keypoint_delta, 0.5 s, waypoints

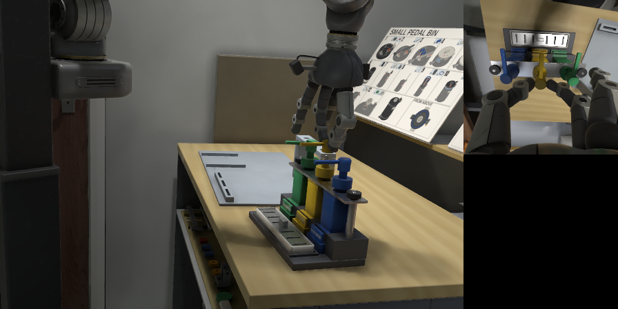R 209 195 979, -2 100 3, -26 -3 96, 20, tips 0 -23 176, 30 99 175, 0 20 177, -30 99 175. Base. Camera 1234, 2 24 97, 100 -6 0

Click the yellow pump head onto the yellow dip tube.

R499509500495499514504501483t500526488i500496501m500463481r500497501 B500500500
